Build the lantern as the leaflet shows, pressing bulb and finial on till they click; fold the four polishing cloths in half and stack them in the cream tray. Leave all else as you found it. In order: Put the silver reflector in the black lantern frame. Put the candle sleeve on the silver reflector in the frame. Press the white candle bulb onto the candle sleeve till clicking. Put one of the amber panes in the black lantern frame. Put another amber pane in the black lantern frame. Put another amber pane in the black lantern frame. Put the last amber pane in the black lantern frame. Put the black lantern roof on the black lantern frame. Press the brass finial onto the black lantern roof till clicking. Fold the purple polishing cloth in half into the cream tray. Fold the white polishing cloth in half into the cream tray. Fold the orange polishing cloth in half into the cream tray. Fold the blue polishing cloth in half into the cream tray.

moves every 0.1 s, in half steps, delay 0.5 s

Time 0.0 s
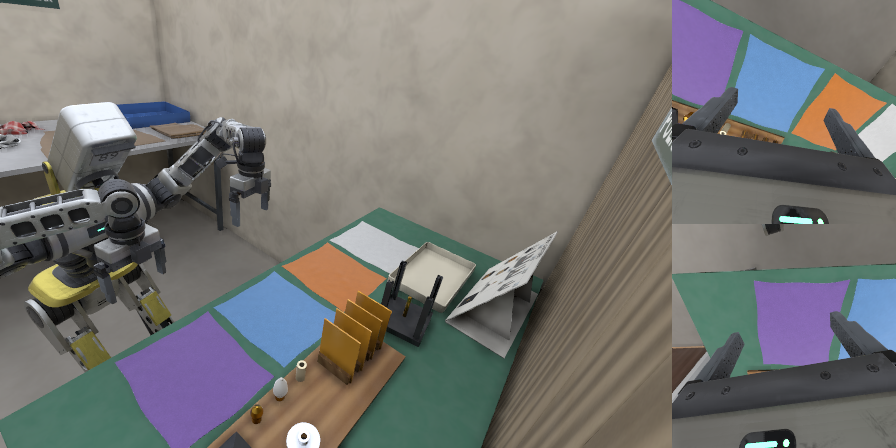C530 R408637395500600500546500589110e349594356 L457620456500600500545500589110e422583516

hold
R500496500 L500496500
R500484500e500484500 L500484500e500484500
R500470500e500468500 L500470500e500468500
R500458500e500458500 L500458500e500458500
R500450500e501456503 L500448500e499456497
R500448500e501456503 L500448500e499456497
R500456500e500458500 L498458499e500458500
R500458500e500458500 L500460500e500458500
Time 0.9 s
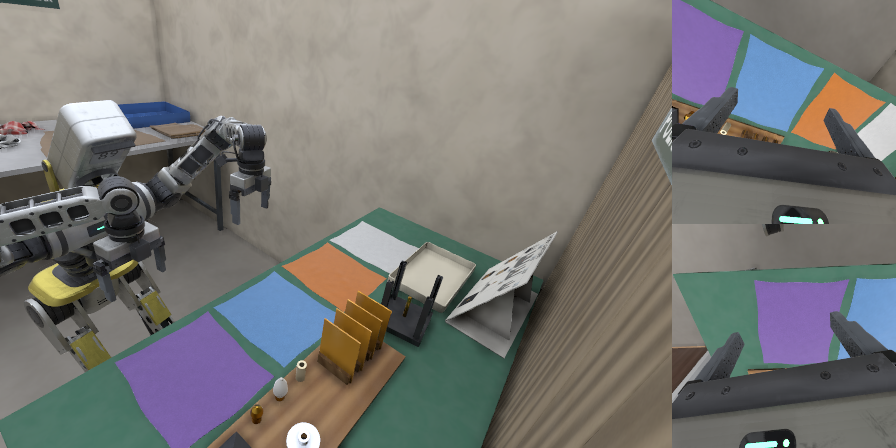C530 R408634395500600500546500589110e349591356 L458616456500600500545500589110e421579516

R500460500e500458500 L500460500e500460500
R500460500e500460500 L500460500e500460500
R500462500e500460500 L500460500e500460500
R500460500e500460500 L500460500e500460500
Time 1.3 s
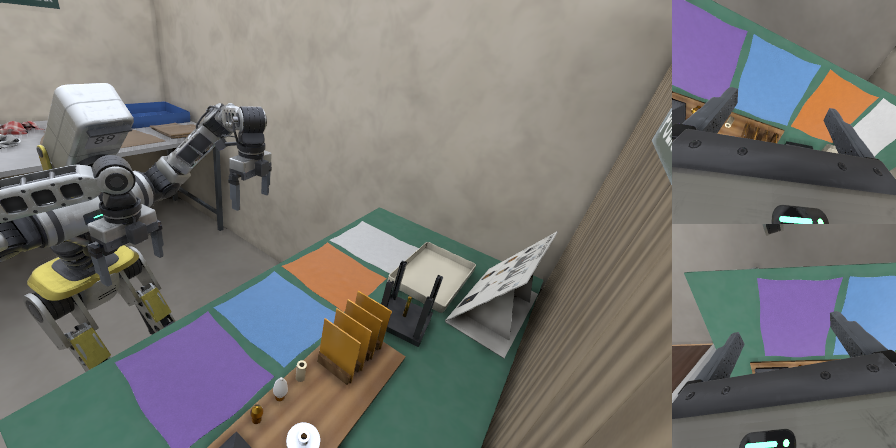C530 R408623395500600500546500589110e349581356 L457606456500600500545500589110e421570515

R500462500e500460500 L500462500e500460500
R500472500e499464497 L500472500e502462504
R500486500e500476496 L500486500e502474505
hold
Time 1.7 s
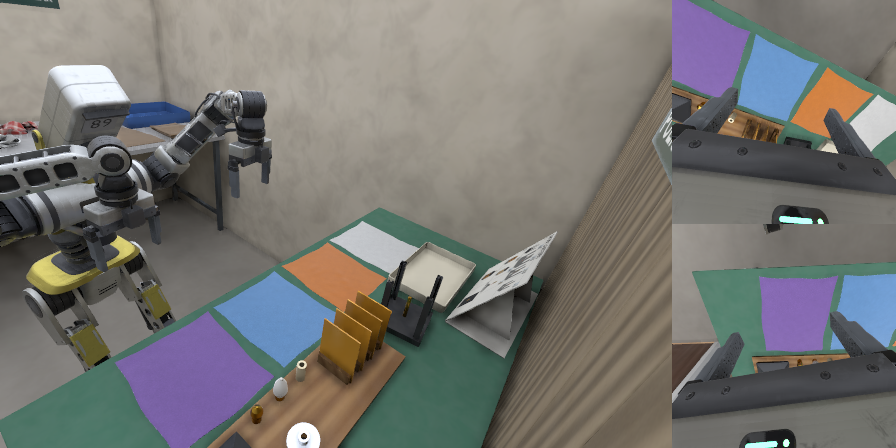C530 R408614395500600500546500589110e349572356 L458597456500600500545500589110e421561515

hold
hold
hold
hold
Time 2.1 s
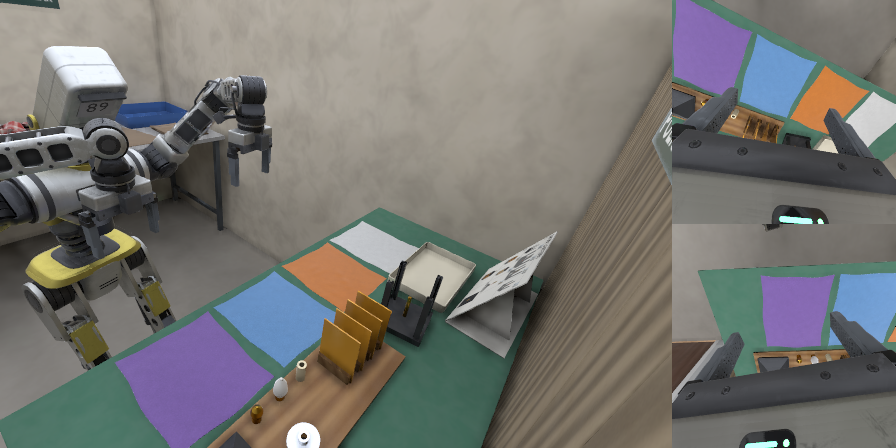C530 R408608395500600500546500589110e349565356 L457591456500600500546500589110e422553516

B500500503
B500500511
B500500522
B500500533
R502500501 L501500503 B500500543
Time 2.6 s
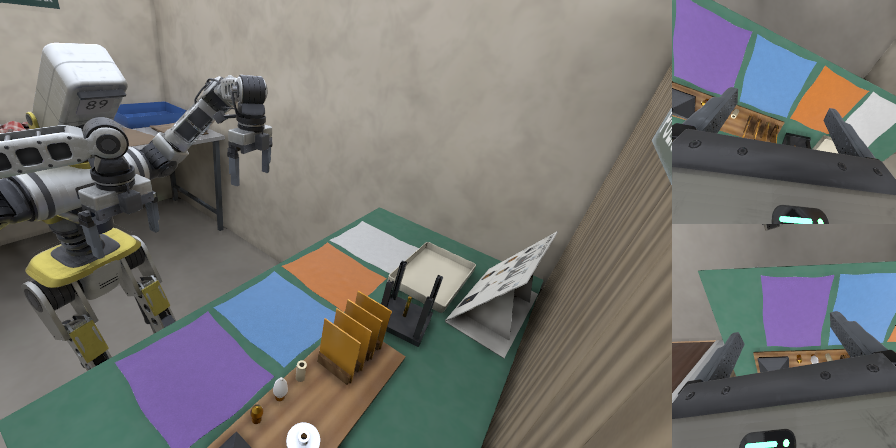C530 R408608395500600500546500589110e349565355 L457591456500600500545500589110e422553516

B500500551
R501500503 B500500558
L499500502 B500500565
B500500571
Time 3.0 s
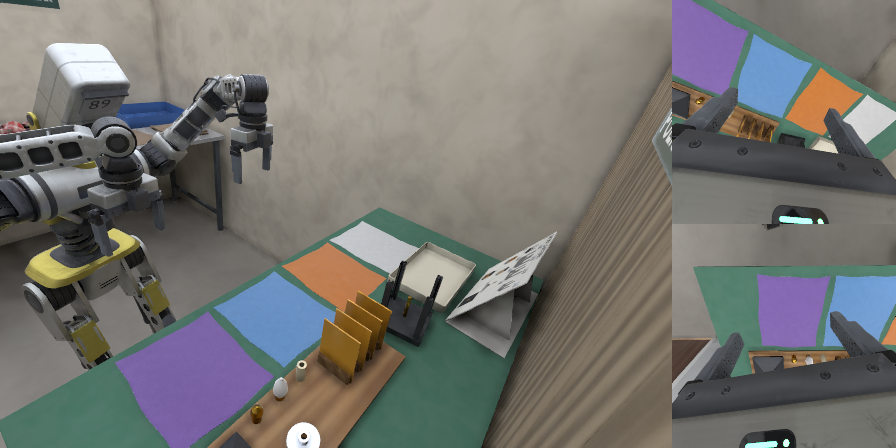C530 R412608399500600500540500592110e355565357 L458591463500600500540500592110e418553521

B500500575
B500500577
B500500579
B500500579
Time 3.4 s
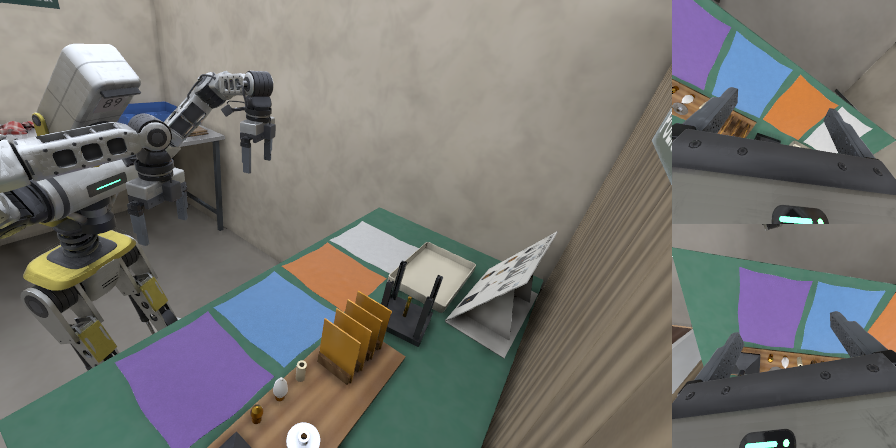C530 R422608414500600500524500597110e374565362 L456591485500600500523500597110e407553535

B500500577
B500500574
B500500570
B500500564
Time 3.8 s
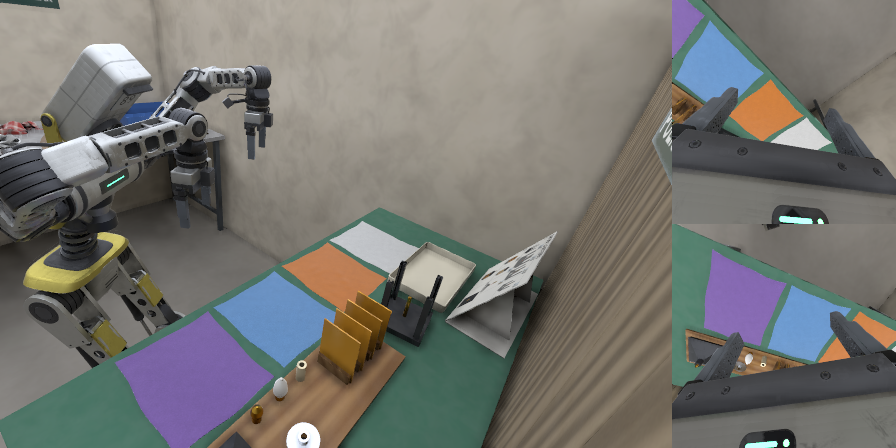C530 R432608436500600500500500600110e397565374 L448591513500600500500500600110e389553550

B500500558
B500500550
B500500541
R501500498 B500500531
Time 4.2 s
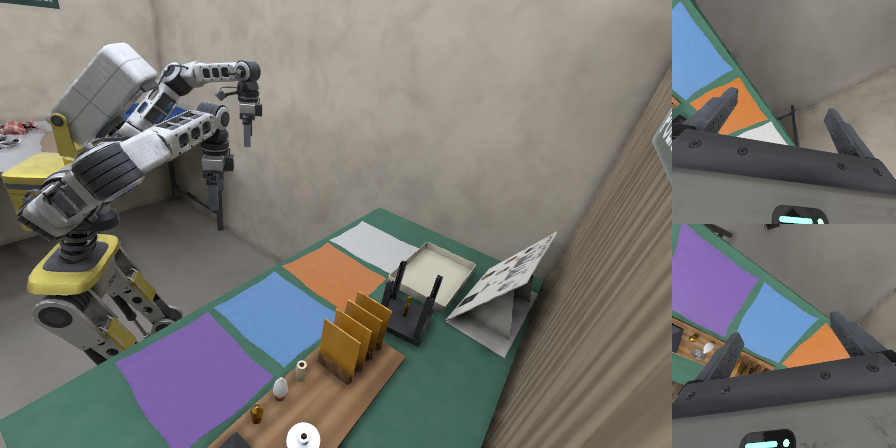C530 R436608459500600500477500597110e416565390 L434591537500600500477500597110e368553560

B500500521
L501500498 B500500510
R501500498 L504500498
hold
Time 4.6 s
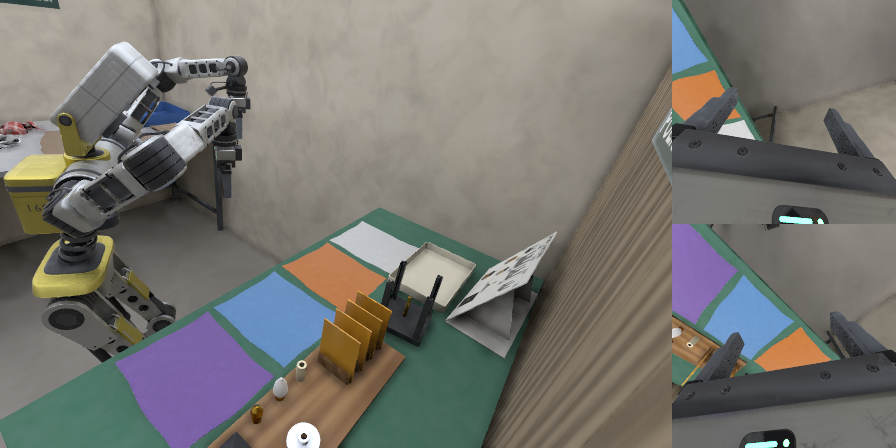C530 R435608475500600500462500593110e427565404 L422591552500600500462500593110e353553564

hold
hold
hold
B504500500
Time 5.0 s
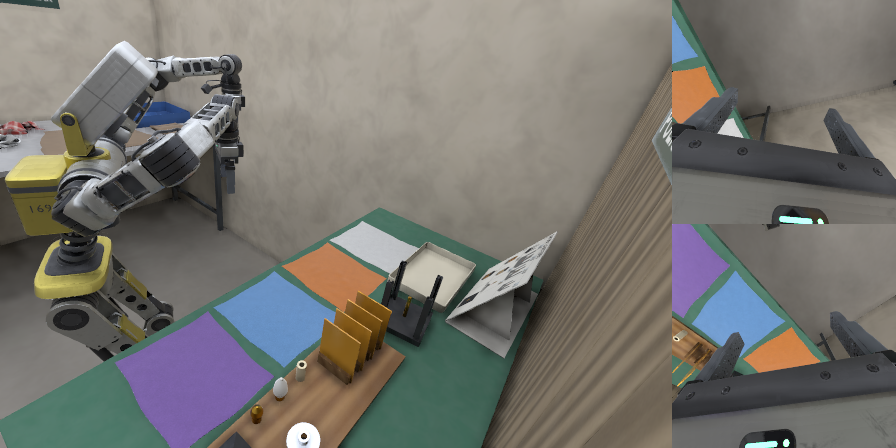C530 R435608478500600500459500591110e429565407 L418591555500600500459500591110e349553564

B513500500
B526500500
B539500500
B549500500
B556500500
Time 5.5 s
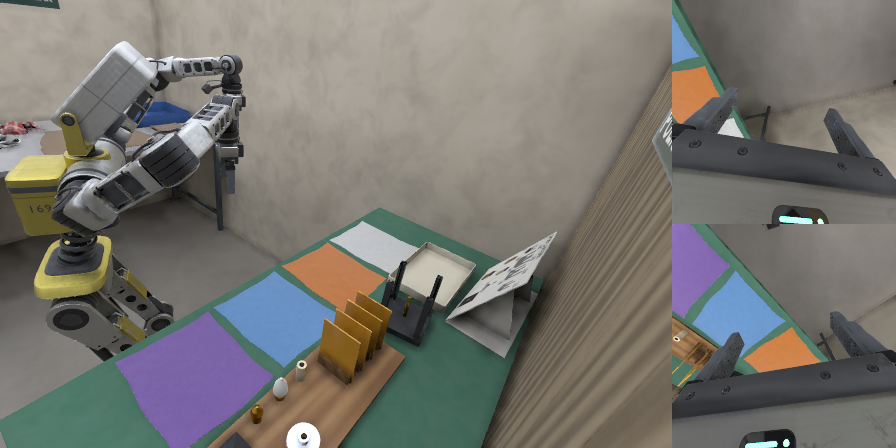C530 R435608478500600500459500591110e430565407 L419591555500600500459500591110e350553564

B561500501
B562500501
B561500500
B556500500
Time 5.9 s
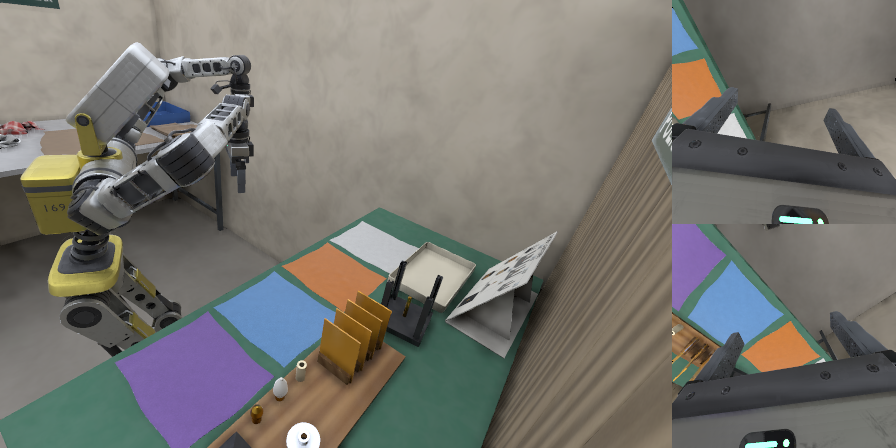C530 R447608483500600500459500591110e444565414 L430590560500600500459500591110e364553571

B549500500
B539500500
B528500500
B516500500
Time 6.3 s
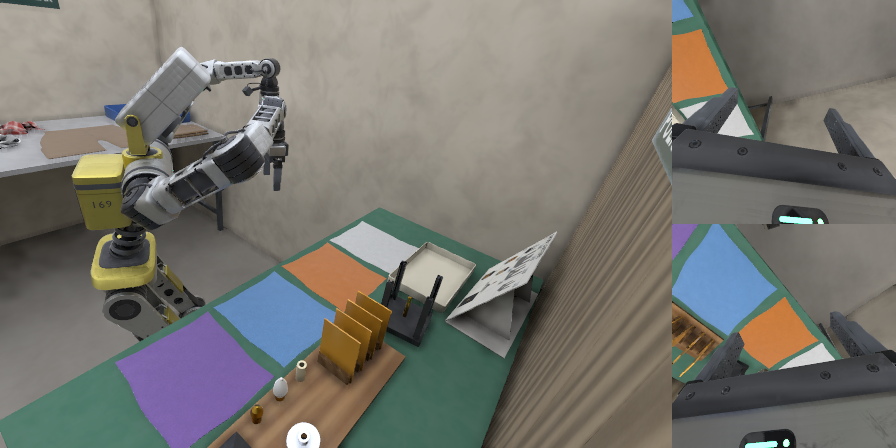C530 R472608495500600500459500591110e468565425 L455591571500600500459500591110e388553582

hold
hold
B500500500
B503500500
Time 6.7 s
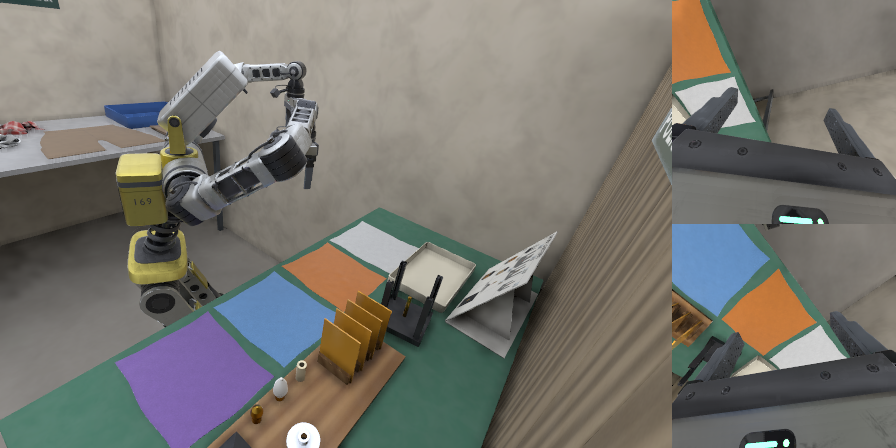C530 R490608503500600500459500591110e485565433 L474591580500600500459500591110e405553589

B504500500
B505500500
B506500500
B507500500
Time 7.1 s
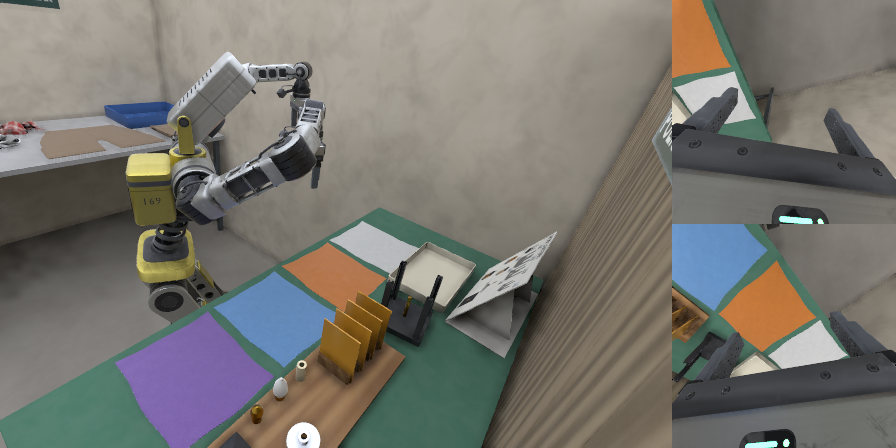C530 R492608504500600500459500591110e486565433 L475590580500600500459500591110e406553590

B507500500
B507500500
B508500500
B509500500
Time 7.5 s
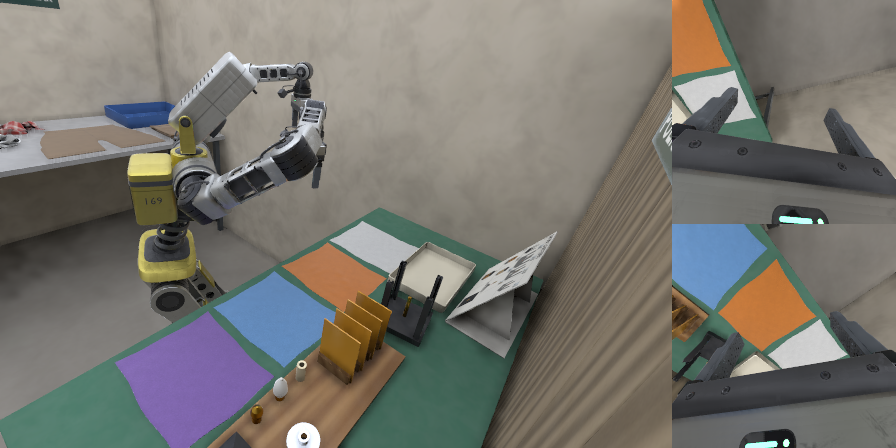C530 R493608505500600500459500591110e488565434 L477591581500600500459500591110e408553591

B509500500
B510500500
B510500500
B510500500
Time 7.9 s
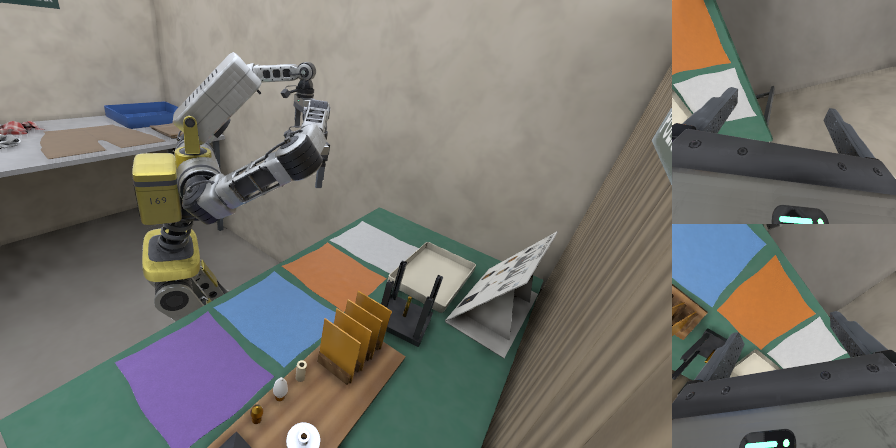C530 R496608506500600500459500591110e491565435 L480591583500600500459500591110e411553592

B510500501
B511500501
B511500500
B511500499
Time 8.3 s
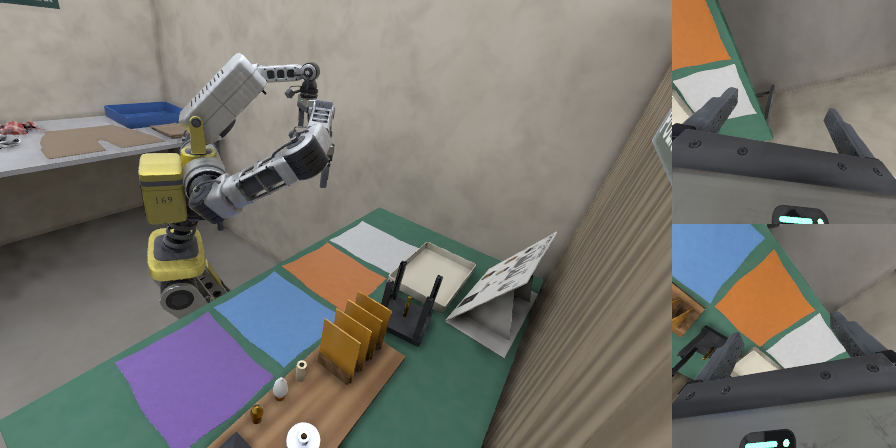C530 R500608508500600500459500591110e495565437 L484591584500600500459500591110e415553594

B510500500
B510500500
B510500500
B510500500
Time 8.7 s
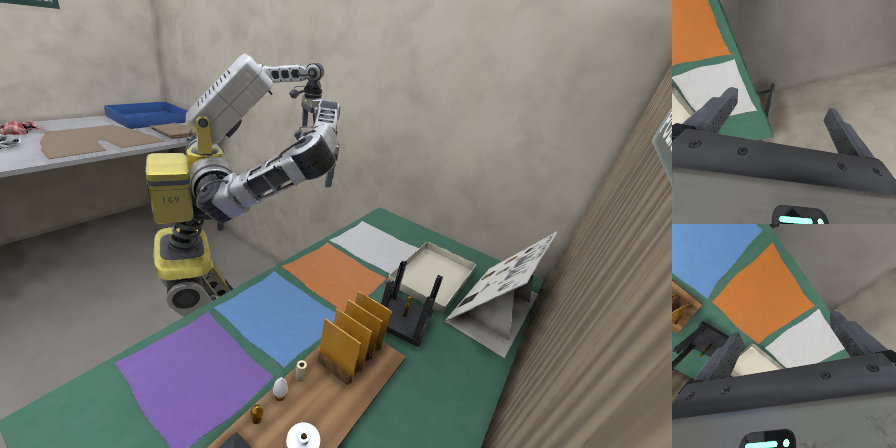C530 R504608510500600500459500591110e499565439 L488591586500600500458500591110e419553596

B509500500
B509500500
B508500500
B507500500
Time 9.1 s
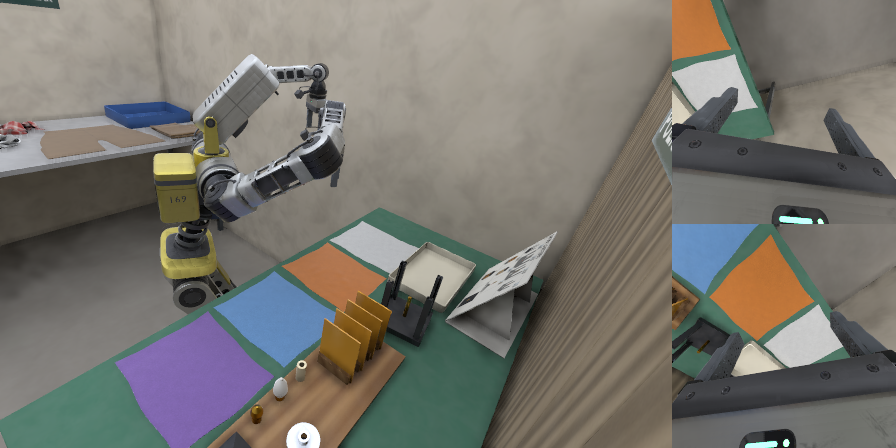C530 R509608512500600500459500591110e503565441 L492591588500600500459500591110e423553598

B507500500
B506500500
B505500500
B504500500
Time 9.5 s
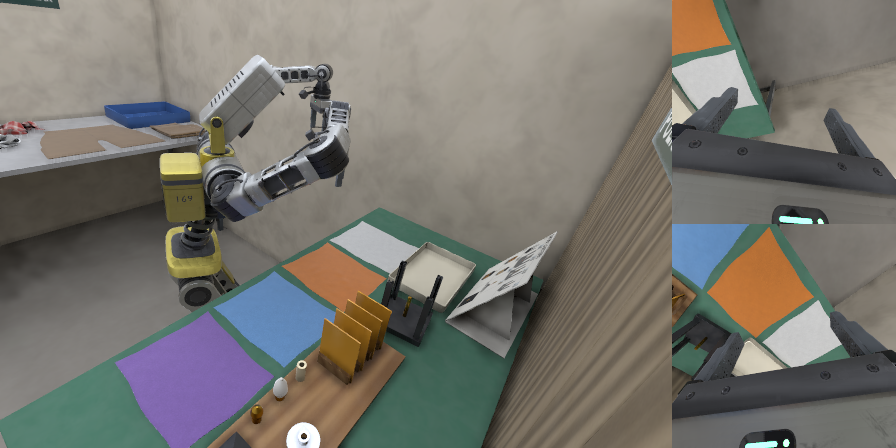C530 R512608513500600500459500591110e507565443 L496591590500600500459500591110e427553599

B504500500
hold
B502500500
hold
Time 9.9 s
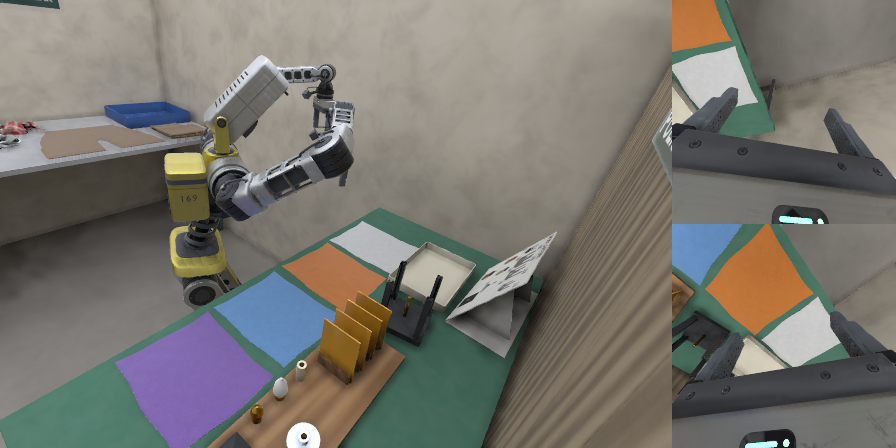C530 R515608514500600500459500591110e509565444 L498591591500600500459500591110e429553600

hold
hold
hold
hold
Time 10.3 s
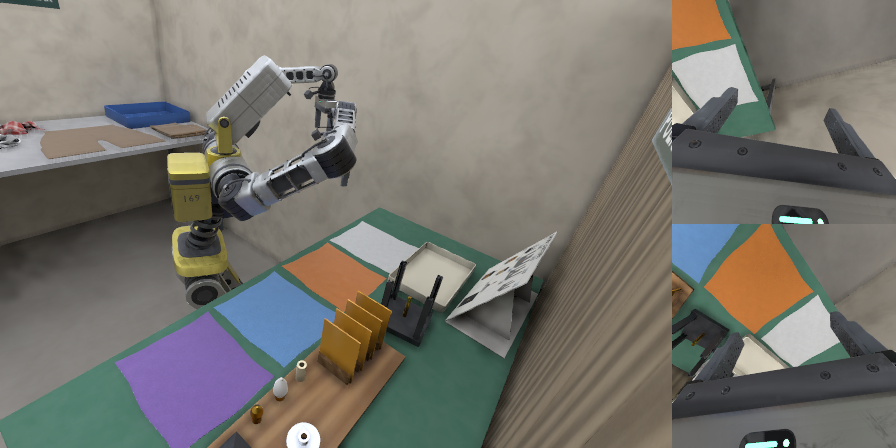C530 R516608515500600500459500591110e510565444 L500591592500600500459500591110e430553601

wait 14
R518506492500502496500
R540512482502504492500
R564518472504506489500
R580524465504508484500
R586526462504508481500
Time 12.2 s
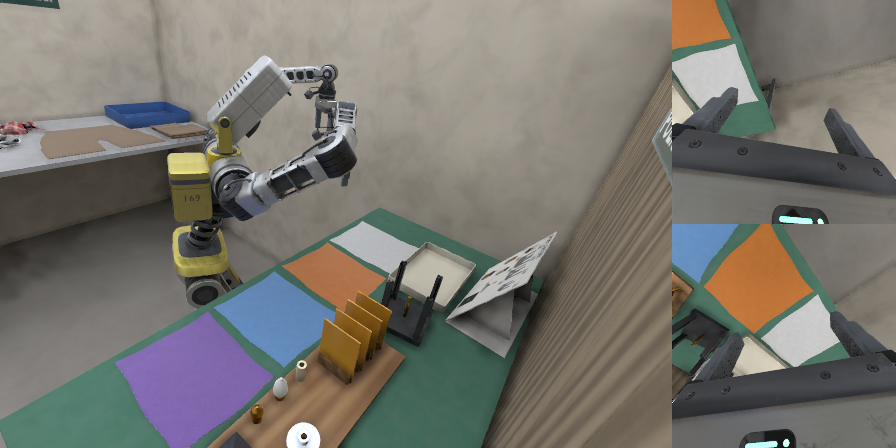C530 R516608515500600500459500591110e510565444 L500591592500600500459500591110e430553601

R588524463504508481500e501518466
R588524463505510482500e499516469
R587524460505510482500
R587526460504508481500
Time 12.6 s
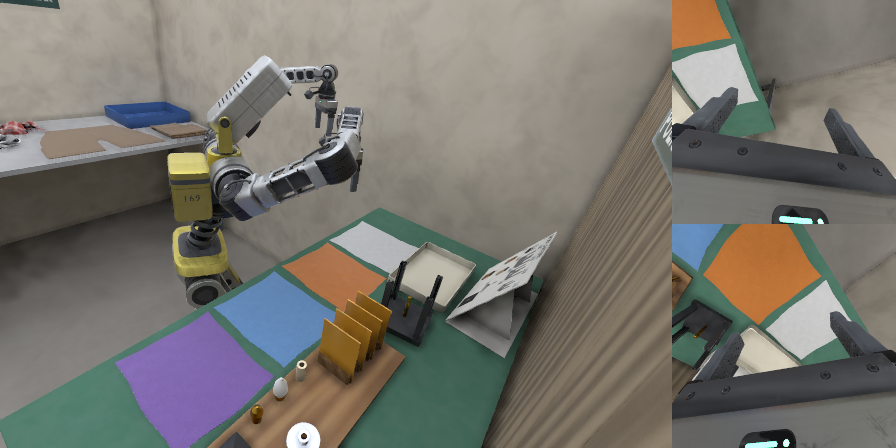C530 R529612509509600502463501593110e511569438 L500591592500600500459500591110e430553601

R588524463504508481500
R586524462504510481500
R586524462504510481500
R586524462505508482500
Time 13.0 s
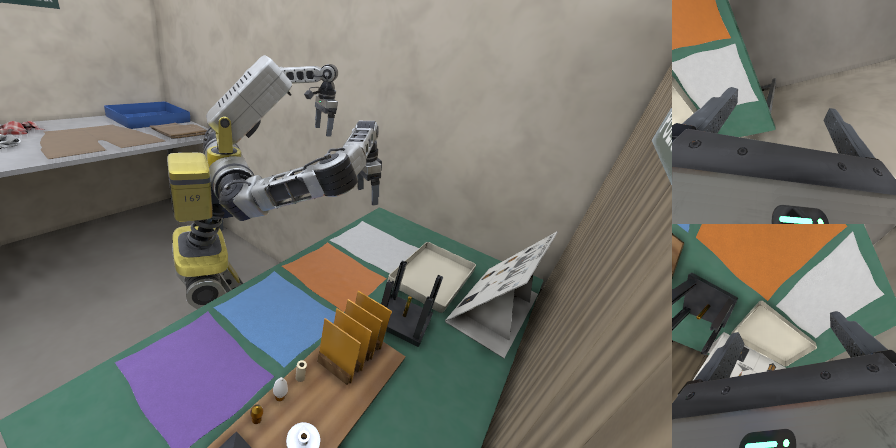C530 R548617501522597505470502595110e512573431 L500591592500600500458500591110e430553601

R587524460505508482500
R586524462504508481500
R586522462504510481500e505514498
R586522462504510481500
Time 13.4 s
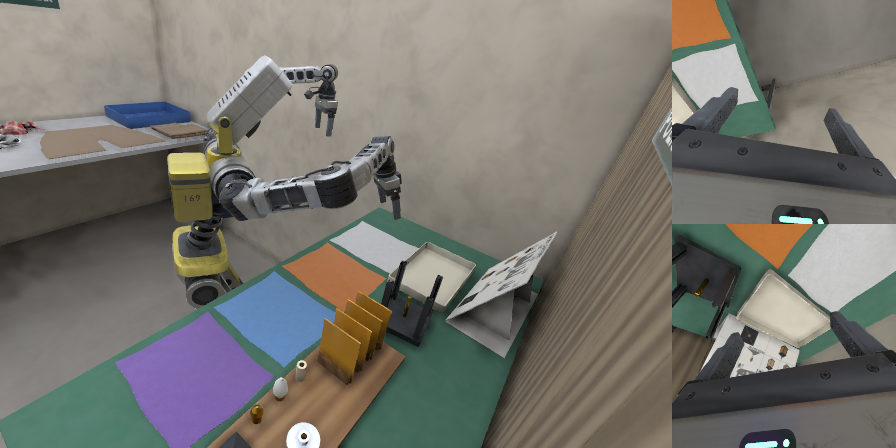C530 R567623492535593505477504597110e513579427 L500591592500600500459500591110e430553601

R586522462504508481500
R586524462505508482500
R585522463505508482500
R580520465504508481500
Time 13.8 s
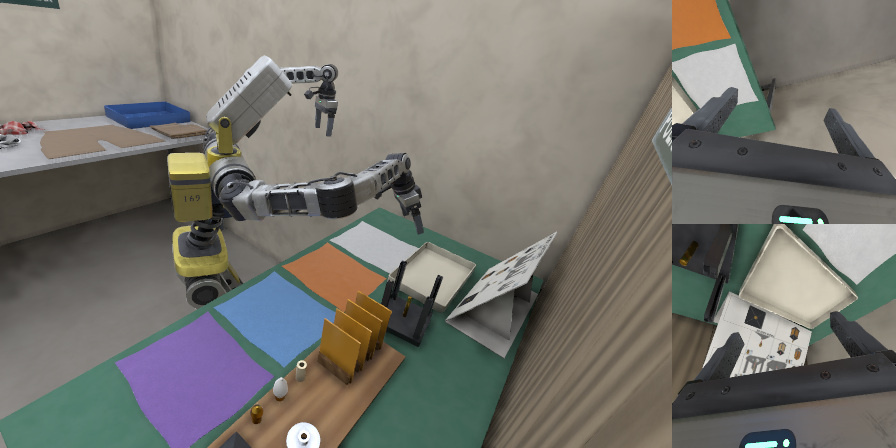C530 R587628483548588505483503599110e514584425 L500591592500600500459500591110e430553601

R573518468504508484500
R555514476504506489500
R535508487502504492500
R516502495
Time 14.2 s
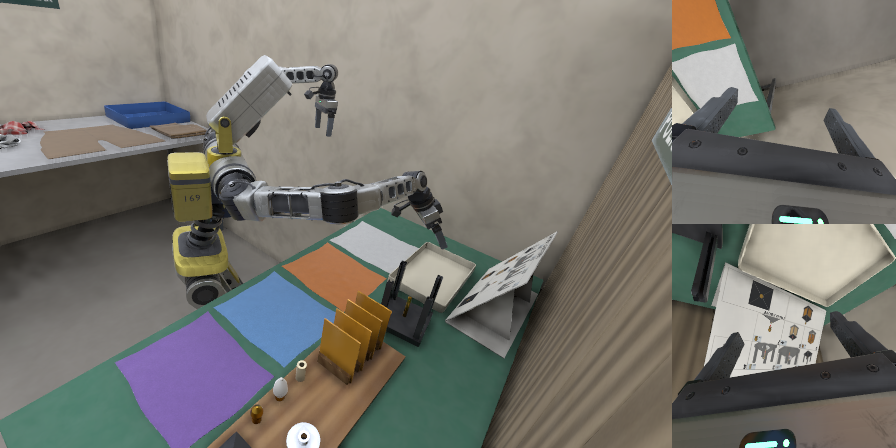C530 R606633475559581505490501599110e517589427 L500591592500600500459500591110e430553601

hold
R502500501
hold
hold
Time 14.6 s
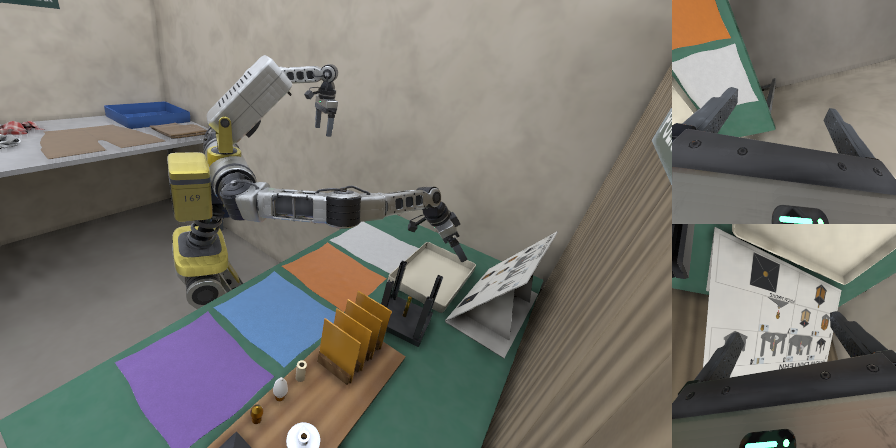C530 R618636469566575503495500600110e519593431 L500591592500600500459500591110e430553601

R491502495502506504500
R480502486504512509500
R472504477506518515500
R465506473508522518500
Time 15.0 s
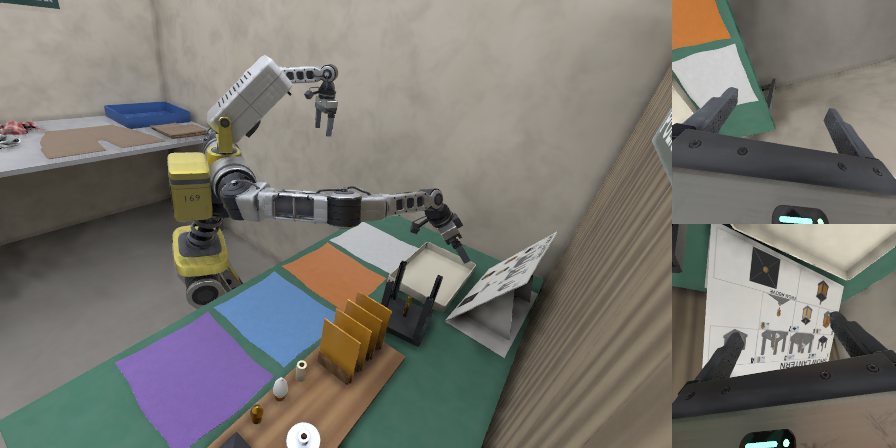C530 R619636469566575503495500600110e519593431 L500591592500600500459500591110e430553601

R461506471509524521500
R459504470508524523500
R459506470508526523500
R461506471509526521500
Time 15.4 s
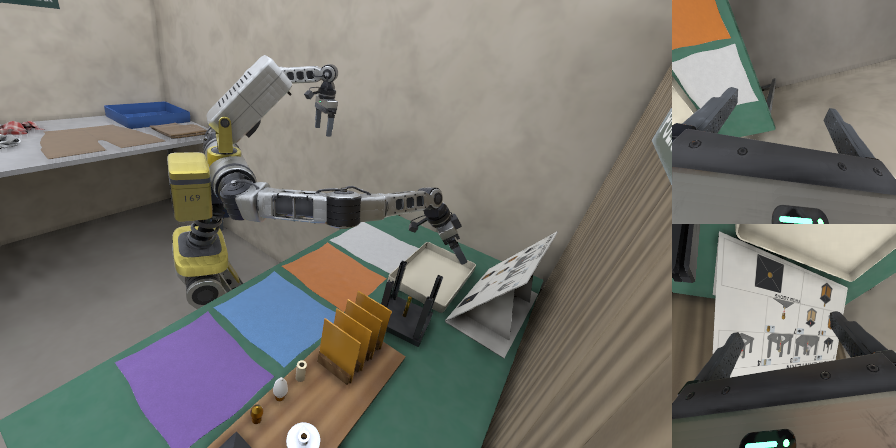C530 R615637466562579500503497600110e519592430 L500591592500600500459500591110e430553601

R461504471509524521500e493492489
R461504471509524521500e493488492
R461504471509526521500e494496490
R458506472508526523500
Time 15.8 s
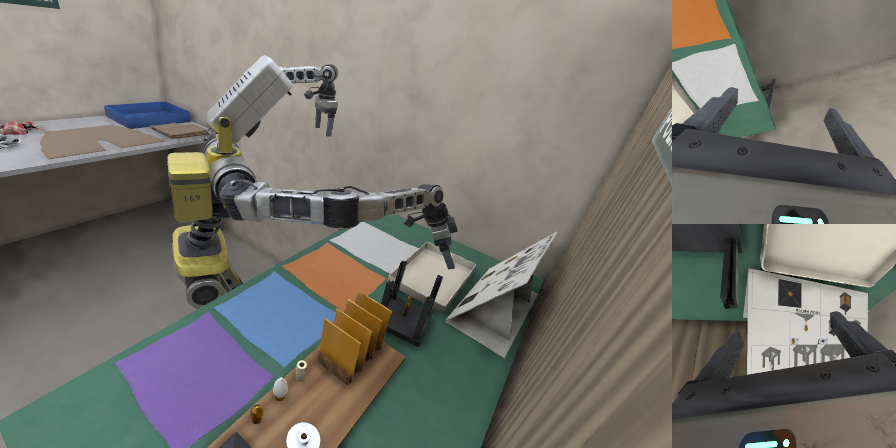C530 R606638459548588495523493597110e517591427 L500591592500600500459500591110e430553601

R458506472508524523500
R460504473509524521500
R460504473509524521500
R462504474507524520500
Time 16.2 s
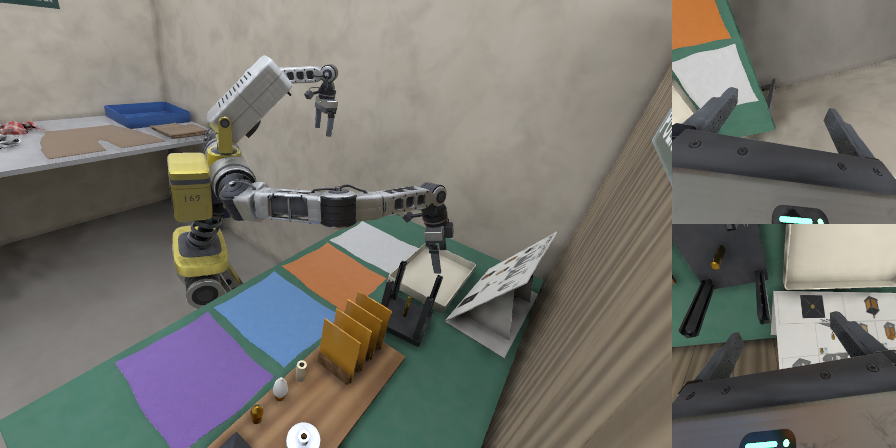C530 R598639453533594494542491590110e515590424 L500591592500600500459500591110e430553601

R464502475507524520500
R466502479508522518500
R474502485506516515500
R483502490503510511500
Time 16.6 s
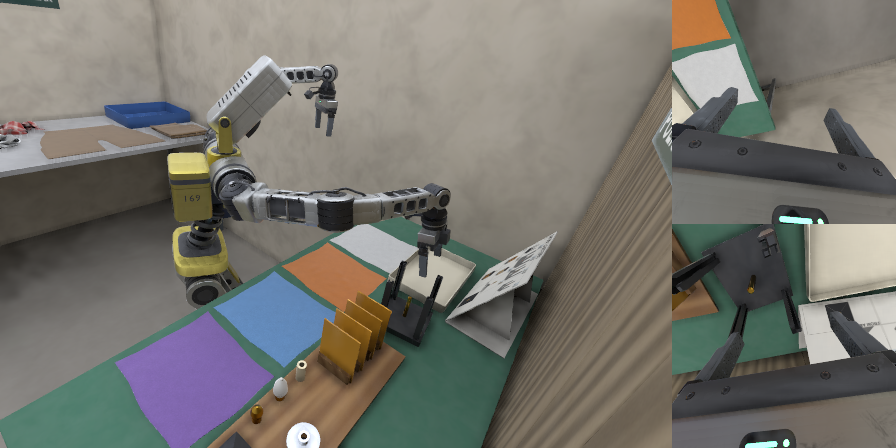C530 R589640447516599496559494580110e514591421 L500591592500600500459500591110e430553601

R491500495
hold
hold
hold
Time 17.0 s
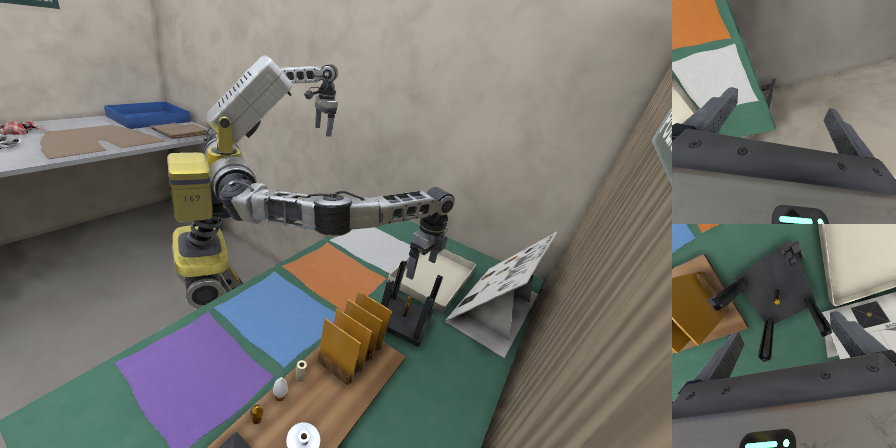C530 R581641443502600500572499570110e513591418 L500591592500600500459500591110e430553601

R494500494500506500500
R487500486500514500500
R479500476500524500500
R471500470500530500500
R470500467500530500500
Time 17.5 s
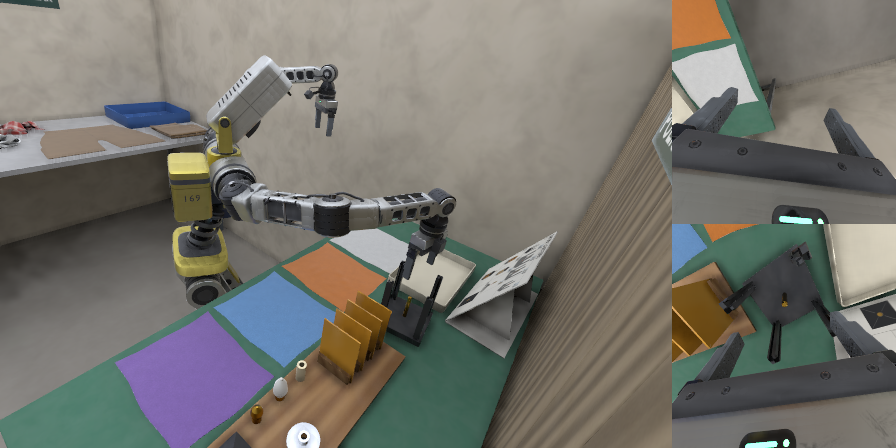C530 R580641442500600500573500568110e513592418 L500591592500600500459500591110e430553601

R470500467500530500500
R469500469500532500500
R469498469500532500500
R469498469500530500500
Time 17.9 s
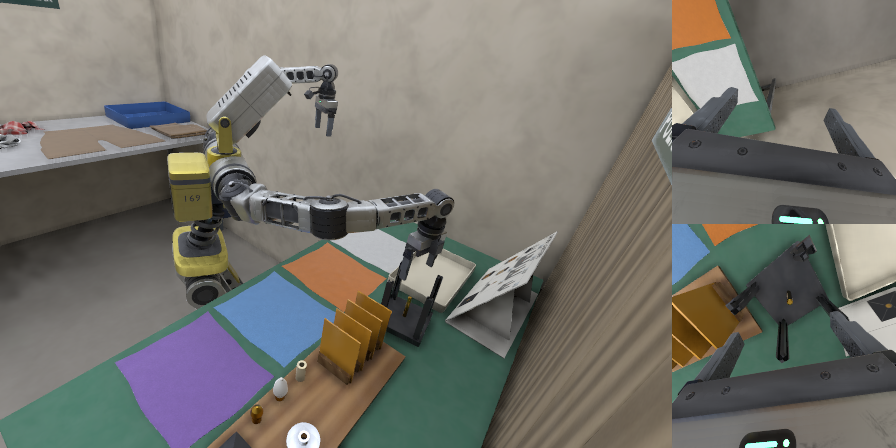C530 R577641438500600500581500558110e509592412 L500591592500600500459500591110e430553601

R469500469499530502500
R469500469499532502500
R471498470500532500500
R470498467500530500500
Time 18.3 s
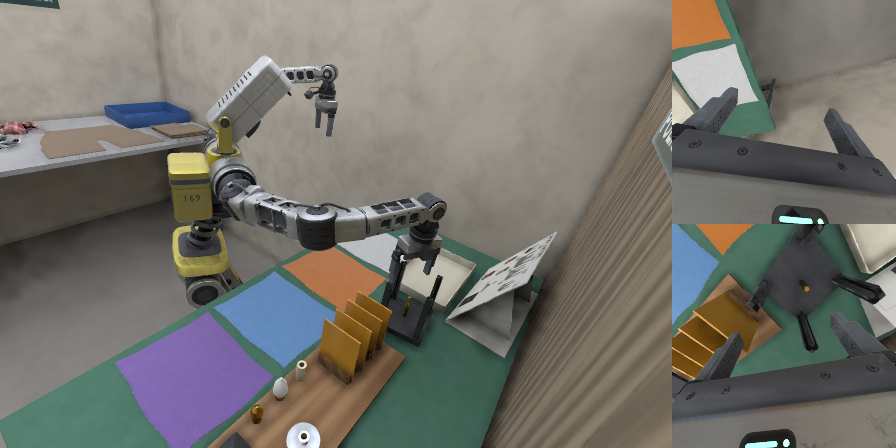C530 R570641431500600500593500537110e502595404 L500591592500600500459500591110e430553601

R470498467500530500500
R469500469500530500500
R471500470500530500500
R471500470500532500500
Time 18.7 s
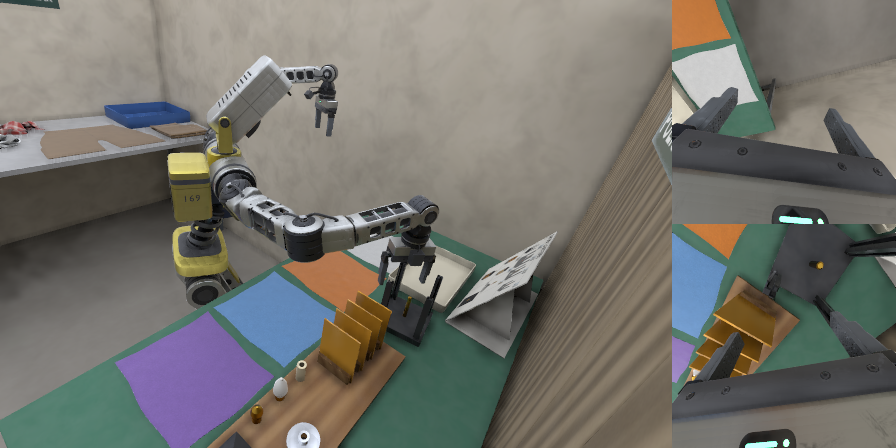C530 R563641424500600500599500514110e496598398 L500591592500600500459500591110e430553601

R469498469499532502500
R470498467499530502500
R469498469500530500500
R469500469500532500500
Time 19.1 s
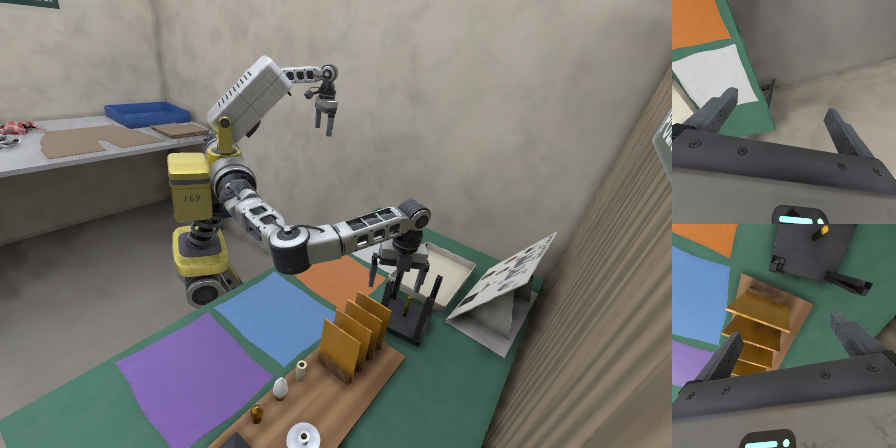C530 R557640417500600500600500491110e490603393 L500591592500600500459500591110e430553601

R471500470500530500500
R473500471500528500500e481526494
R475500472500526500500e481528494
R480500479499520502500
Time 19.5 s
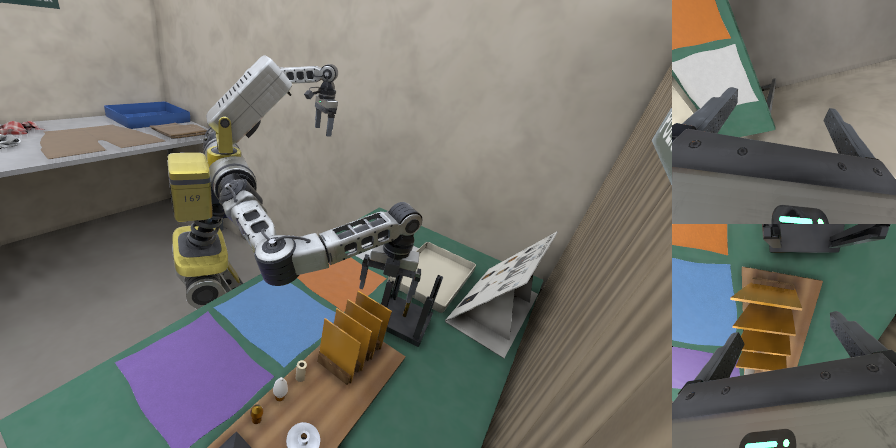C530 R550640411500600500594500467110e484608389 L500591592500600500459500591110e430553601

R486500488499512502500
R494500494500506500500
hold
hold
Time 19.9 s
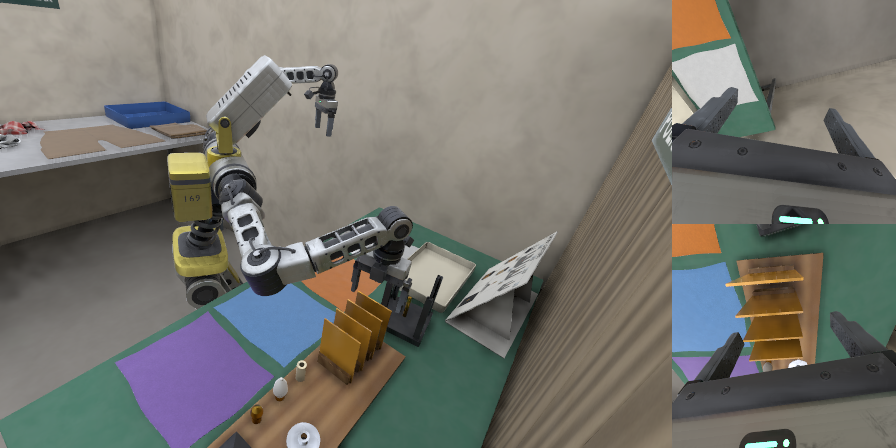C530 R544640404501600500585500447110e479614387 L500591592500600500458500591110e430553601

hold
R496500491500506500460
R490502481500514500460e487500495
R483504470500522500461e477500492
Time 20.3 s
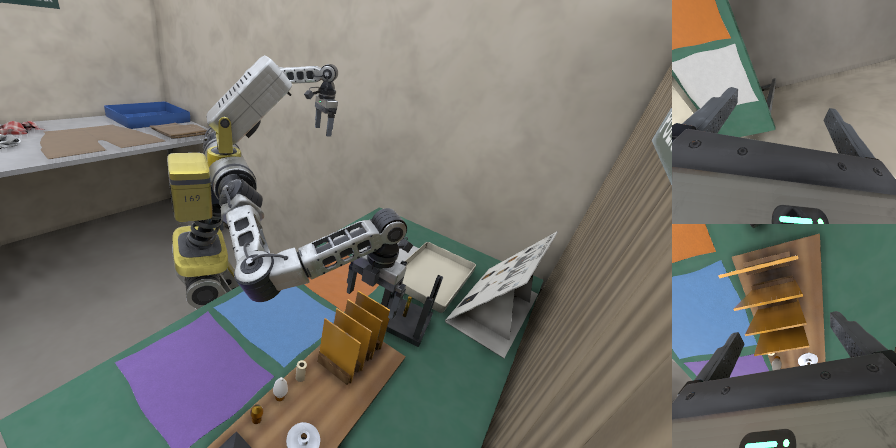C530 R541640402500600500580500440110e477615387 L500591592500600500459500591110e430553601

R478504462500528500500e471502490
R475504458500532500500e473504491
R475504458500532500500e474504492
R475504458500532500500e474500492
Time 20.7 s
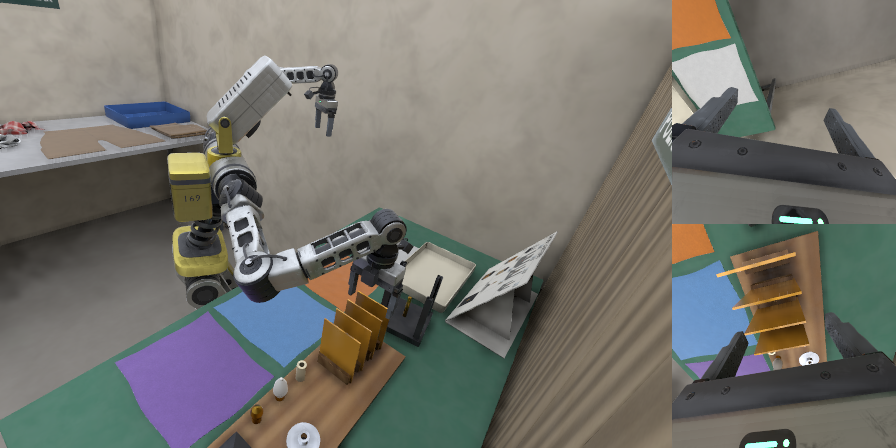C530 R540640399500600500577500436070e476615386 L500591592500600500459500591110e430553601

R475504458500530500500
R475504458500530500500
R475504458499532502500
R477504459499532502500e475496495
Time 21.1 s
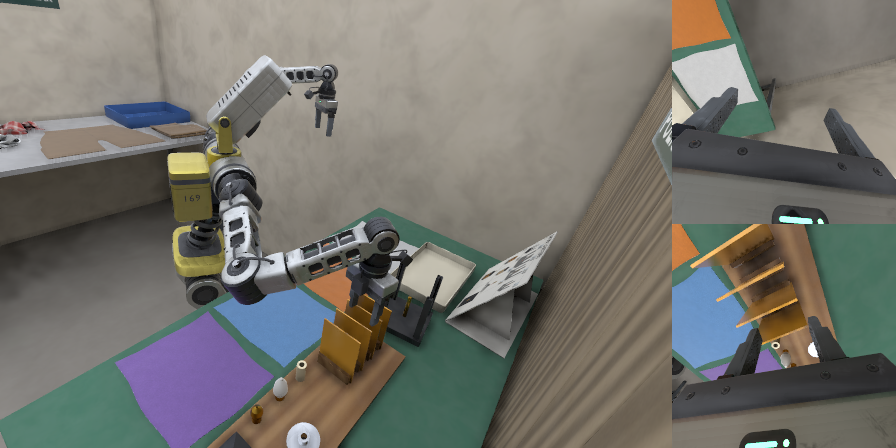C530 R535641391500600500560500420060e470616385 L500591592500600500458500591110e430553601

R477506459500530500500e473490494
R475504458500530500500e471490495
R475504458500532500500e472490496
R477506459500532500500e472484496
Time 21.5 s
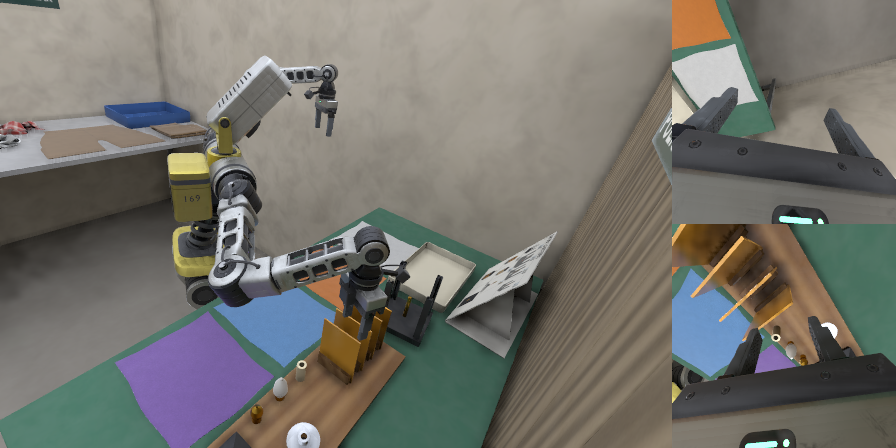C530 R530642382500600500539500408060e464617383 L500591592500600500459500591110e430553601

R477508459500530500500e474486497
R475514458500530500500e474484497
R475522458498530499500e471486498
R477532459498530499500e469482498
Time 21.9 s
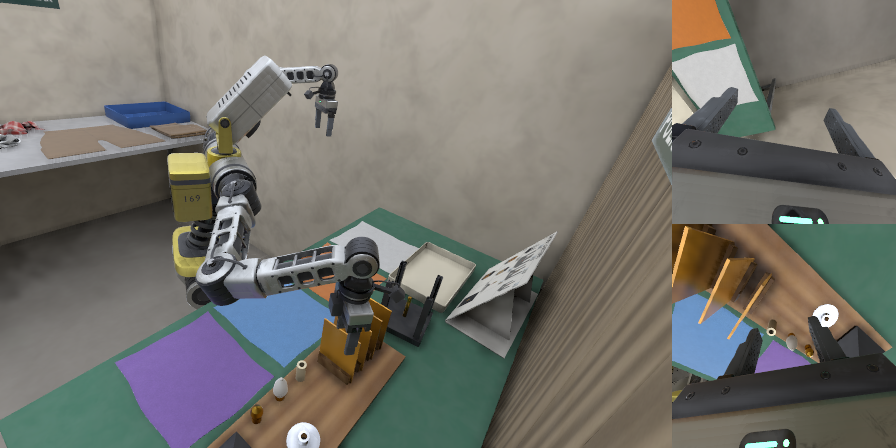C530 R524643372500600500516500401060e458615382 L500591592500600500459500591110e430553601

R477540459500532500500e475486500
R477544459500532500500
R476546461500530500500
R477544464500528500500
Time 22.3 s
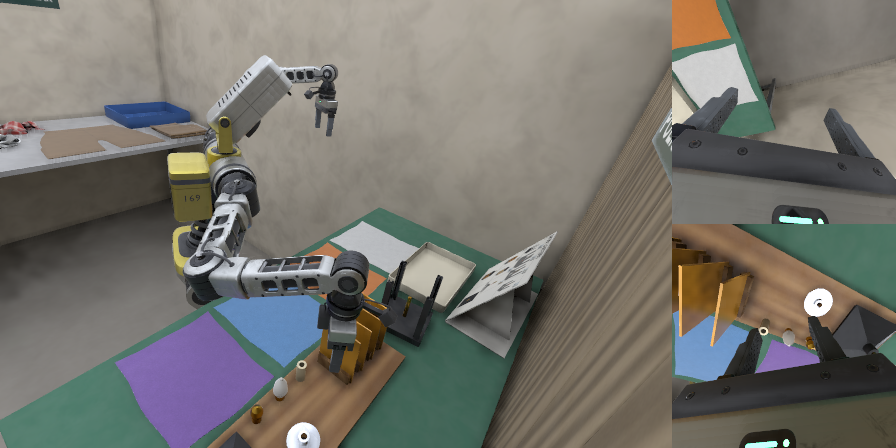C530 R519646363500600500493500400060e452611382 L500591592500600500459500591110e430553601

R480538466500526500500
R485528473500520500500
R489520482500514500500
R495510493
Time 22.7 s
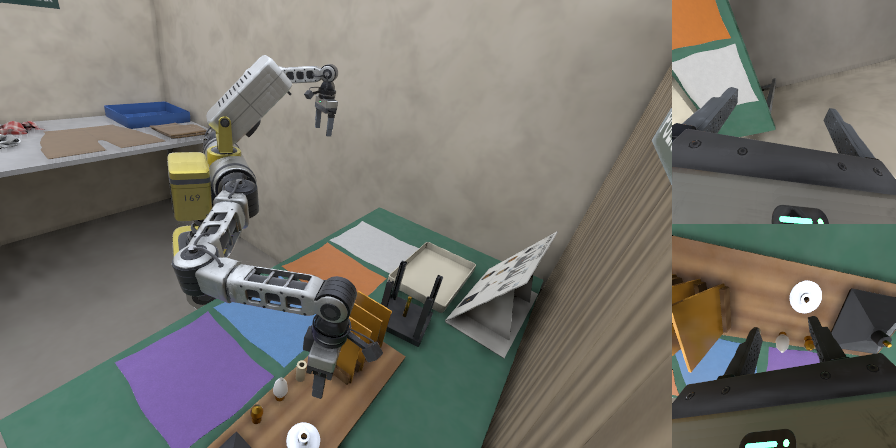C530 R514655355500600500470500405060e448610382 L500591592500600500459500591110e430553601

hold
hold
R498514499499500502484
R498530496499502502500
